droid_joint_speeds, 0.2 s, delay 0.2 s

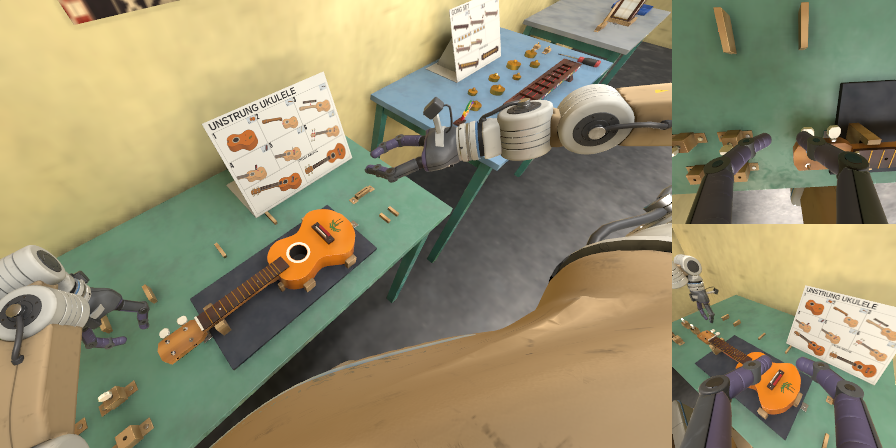R joints 6 95 -30 129 -7 4 166, 400 -294 329, 63 62 -47, 70 -71 0, 27, tips 0 -22 146, 0 21 146. L joints 25 2 -8 79 22 -111 88, 413 267 92, -11 -4 -99, 23 -97 1, 28, tips 0 22 146, 0 -22 146. Torso joints 678. Base. Head -28 54. Camera 80 -37 686, 51 -27 -81, -47 -88 0

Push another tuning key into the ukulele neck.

[0.00, -0.01, 0.01, -0.02, -0.02, 0.01, 0.00, 0.79, 0.000, 0.000, 0.000, 0.000, 0.000, 0.000, -1.21, 0.13, 0.04, 1.06, 0.16, 1.36, -0.11, 0.78, 0.000, 0.000, 0.000, 0.000, 0.000, 0.000, 0.000, 0.000, 0.000, 0.00, 0.00, 0.00]
